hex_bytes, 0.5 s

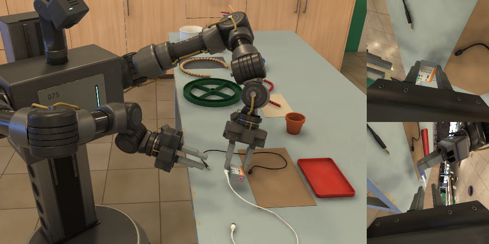R 53 607 856, 94 21 -26, 25 -96 14, 20. L 151 643 879, -25 89 -39, 96 26 -3, 39. Camera 696, 0 49 87, 100 0 0

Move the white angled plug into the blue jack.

800800800800800800D1F8098798B4605902832FFF
